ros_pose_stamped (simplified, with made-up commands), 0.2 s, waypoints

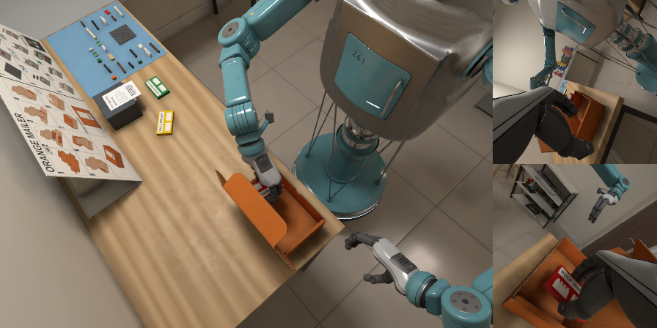R 518 22 103, 11 -1 -99, 12 99 0, 47, tips 15 15 124, 21 76 126, 4 77 125. L 485 314 153, 29 -30 -91, 30 93 -22, 60, tips 15 -9 124, 21 -84 126, 4 -85 125. Base. Camera 728 265 892, -24 -38 -89, -77 63 -6
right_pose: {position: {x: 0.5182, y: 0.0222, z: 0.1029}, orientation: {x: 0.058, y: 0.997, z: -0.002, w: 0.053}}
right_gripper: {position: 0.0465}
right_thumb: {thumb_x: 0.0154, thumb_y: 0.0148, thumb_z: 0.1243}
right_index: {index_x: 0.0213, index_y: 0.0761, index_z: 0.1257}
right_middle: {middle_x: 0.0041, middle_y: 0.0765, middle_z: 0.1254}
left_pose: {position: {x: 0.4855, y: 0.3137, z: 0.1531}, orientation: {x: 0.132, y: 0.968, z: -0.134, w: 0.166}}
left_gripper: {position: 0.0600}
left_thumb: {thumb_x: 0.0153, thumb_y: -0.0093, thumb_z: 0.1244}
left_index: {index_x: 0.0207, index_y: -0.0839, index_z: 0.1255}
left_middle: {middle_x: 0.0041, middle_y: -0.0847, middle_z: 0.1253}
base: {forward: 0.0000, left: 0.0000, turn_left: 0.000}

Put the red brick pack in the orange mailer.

right_pose: {position: {x: 0.5234, y: 0.0580, z: 0.0973}, orientation: {x: 0.012, y: 0.998, z: 0.001, w: 0.054}}
right_gripper: {position: 0.0320}
right_thumb: {thumb_x: 0.0162, thumb_y: 0.0286, thumb_z: 0.1224}
right_index: {index_x: 0.0210, index_y: 0.0666, index_z: 0.1244}
right_middle: {middle_x: 0.0042, middle_y: 0.0712, middle_z: 0.1243}
left_pose: {position: {x: 0.4854, y: 0.3137, z: 0.1531}, orientation: {x: 0.132, y: 0.968, z: -0.135, w: 0.166}}
left_gripper: {position: 0.0602}
left_thumb: {thumb_x: 0.0155, thumb_y: -0.0096, thumb_z: 0.1244}
left_index: {index_x: 0.0207, index_y: -0.0841, index_z: 0.1255}
left_middle: {middle_x: 0.0041, middle_y: -0.0845, middle_z: 0.1253}
